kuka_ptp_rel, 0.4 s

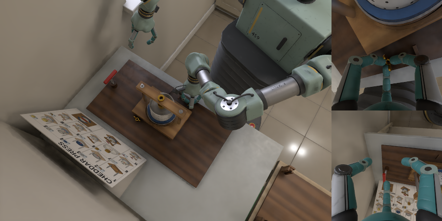R joints 120 76 -123 132 -134 96 129, 399 -395 198, 26 -13 -96, 22 97 -7, 76, tips 0 -46 147, 40 23 146, -40 23 146. L joints 80 -12 -116 99 -147 110 8, 360 -68 16, 26 27 -93, 29 -94 -19, 11, tips 0 16 132, 9 -6 132, -11 -7 132. Torso joints 434. Base. Camera 705 174 1031, -22 -27 -94, -78 63 0

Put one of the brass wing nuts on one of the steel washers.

R: GRIP(116.6)
R: SET_thumb({thumb_x 0.0, thumb_y -22.1, thumb_z 0.0})
R: SET_index({index_x 20.8, index_y 12.4, index_z 0.0})
R: SET_middle({middle_x -20.7, middle_y 11.4, middle_z 0.0})
L: PTP_REL {A1 2.88, A2 0.33, A3 1.80, A4 2.35, A5 1.83, A6 1.38, A7 -0.62}
L: GRIP(0.0)
L: SET_thumb({thumb_x 0.0, thumb_y -1.1, thumb_z -0.6})
